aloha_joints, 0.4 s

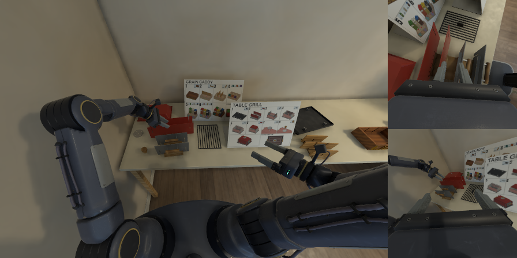R joints 73 -4 -1 136 61 84 48, 291 -299 332, 77 59 -23, 52 -80 -32, 110. L joints -5 49 -10 77 30 51 77, 597 93 185, 13 -58 -80, -99 -16 -4, 30. Torso joints 581. Base. Camera 48 -9 789, 63 -7 -77, -11 -99 0
[-0.084, 0.859, -0.167, 1.349, 0.531, 0.882, 1.350, 0.27, 1.272, -0.077, -0.016, 2.381, 1.073, 1.470, 0.831, 1.00, 0.581, 0.000, 0.000, 0.000]

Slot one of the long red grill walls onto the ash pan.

[-0.125, 1.088, -0.212, 0.980, 0.432, 1.095, 1.432, 0.27, 1.273, -0.078, -0.017, 2.382, 1.071, 1.473, 0.830, 1.00, 0.581, 0.000, 0.000, 0.000]
